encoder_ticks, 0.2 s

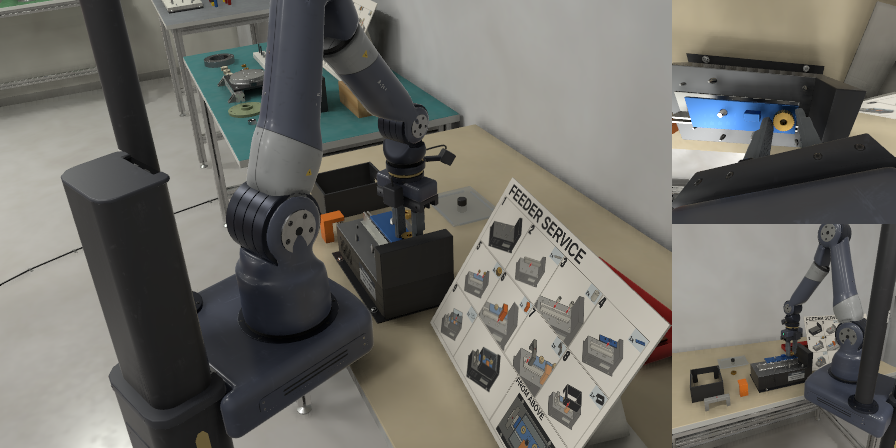R joints -2 24 119 0 37 3, 358 12 972, 0 0 -100, -3 -100 0, 35. Torso joints 582. Base. Camera -449 -792 1629, 54 69 -48, 75 -66 -10
2024,2318,3404,2051,2468,2087,35,582,0,0,2048

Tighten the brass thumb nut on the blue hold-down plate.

2023,2320,3403,2051,2470,1758,35,582,0,0,2048
